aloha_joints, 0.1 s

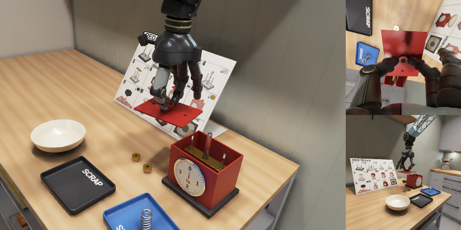R joints 35 35 7 93 -5 53 -13, 678 -348 201, -1 0 -100, 98 -22 -1, 20, tips 0 -23 175, 30 95 176, 0 20 178, -30 95 176. Torso joints 516. Camera 72 -541 514, 84 25 -49, 34 -94 9
[0.604, 0.605, 0.129, 1.622, -0.091, 0.927, -0.226, 0.13, 0.000, -0.023, 0.175, 0.030, 0.095, 0.176, 0.000, 0.020, 0.178, -0.030, 0.095, 0.176, 0.516]

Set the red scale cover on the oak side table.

[0.546, 0.627, 0.152, 1.636, -0.104, 0.899, -0.227, 0.03, 0.000, -0.011, 0.170, 0.030, 0.095, 0.176, 0.000, 0.000, 0.169, -0.030, 0.094, 0.176, 0.516]
